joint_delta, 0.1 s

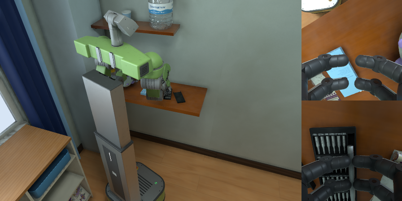R joints -30 28 27 37 143 112 52, 552 79 941, 0 0 -100, -52 85 0, 1, tips 18 -9 129, 18 8 130, -18 9 129, -18 -8 130. L joints 16 -34 88 59 120 149 4, 426 298 1057, 0 0 -100, 16 99 0, 8, tips 18 12 131, 18 -12 131, -18 -12 131, -18 12 131. Torso joints 846. Base. Camera -700 -900 2093, 58 54 -61, 65 -76 -4

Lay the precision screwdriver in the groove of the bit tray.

R500503496498502495500499t500509495i500482487m500482488r500519486 Lt500500500i500500500m500500500r500500500 B500500500
